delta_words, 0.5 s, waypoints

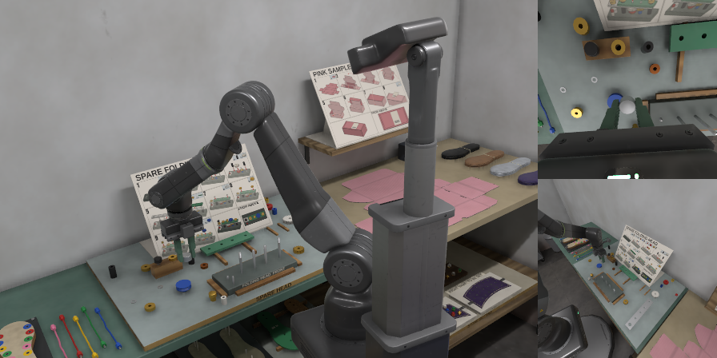R -292 789 1327, 0 100 0, 84 0 55, 27. Base. Camera 1699, -3 39 92, 100 7 0

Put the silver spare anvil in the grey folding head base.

R right 101 down 19 near 26 tipaway 0 close 7 B500500500
